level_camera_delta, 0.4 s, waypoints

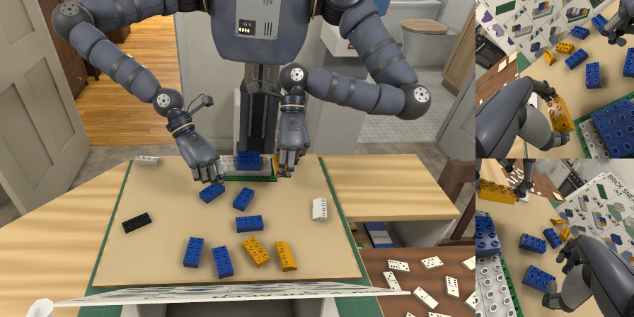R -59 554 563, 12 98 -14, 65 -19 -74, 20, tips 16 23 106, 17 71 107, 6 43 74, -10 41 66, -21 39 59. L 123 535 613, -6 100 1, -5 -1 100, 57, tips 14 -11 124, 24 -83 125, 6 -83 125, -10 -43 56, -22 -42 51. Base. Camera 618, 1 65 76, 100 -2 0

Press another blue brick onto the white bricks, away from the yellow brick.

R497509494499491499499t500500500i500500500m500500500r500500500l500500500 L471512545502504504485t503459489i498521497m499522494r500501500l500500500 B500500500
